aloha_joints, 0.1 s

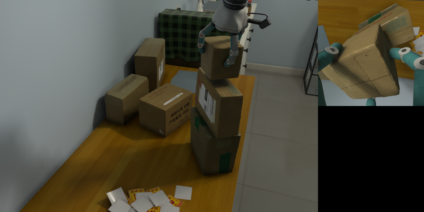R joints 24 13 9 -8 -78 -86, 504 -239 405, 13 -20 -97, 47 87 -12, 92, tips 0 -61 147, 37 22 147, -49 29 146. Torso joints 903. Camera 403 592 724, 29 -80 -52, -94 -33 -1
[0.419, 0.013, 0.009, -0.137, -1.367, -1.493, 0.64, 0.000, -0.061, 0.147, 0.037, 0.022, 0.147, -0.049, 0.029, 0.146, 0.903]

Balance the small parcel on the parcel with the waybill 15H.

[0.419, 0.013, 0.009, -0.138, -1.366, -1.493, 0.54, 0.000, -0.047, 0.147, 0.034, 0.018, 0.146, -0.036, 0.013, 0.145, 0.899]
